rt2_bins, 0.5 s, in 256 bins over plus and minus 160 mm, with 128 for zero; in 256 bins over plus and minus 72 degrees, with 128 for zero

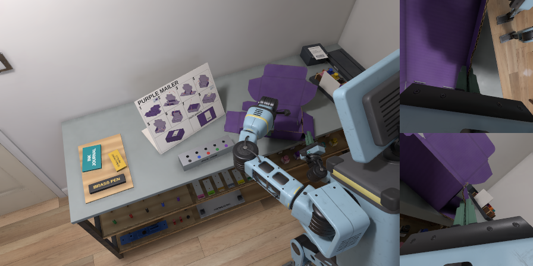R 495 -66 47, 92 -38 9, -27 -44 86, 2. L 581 102 42, -8 -15 -98, -85 52 -1, 2. Base. Camera -79 693 1184, 56 -19 -81, -37 -93 -4

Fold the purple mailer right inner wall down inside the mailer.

0 126 126 155 173 102 122 184 128 128 128 128 128 128 255 128 128 128
